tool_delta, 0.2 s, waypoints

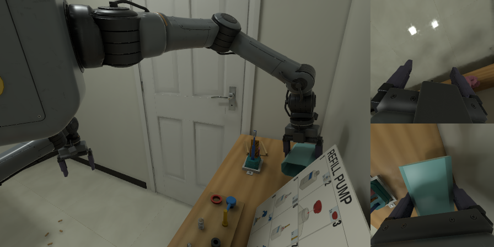R 403 371 572, 14 99 -7, 72 -15 -68, 85. L -483 447 672, 0 100 0, 92 0 39, 94. Base. Camera 479, -2 36 93, 100 5 0

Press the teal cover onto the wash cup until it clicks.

R501491467487504513485 L500500501 B500500500
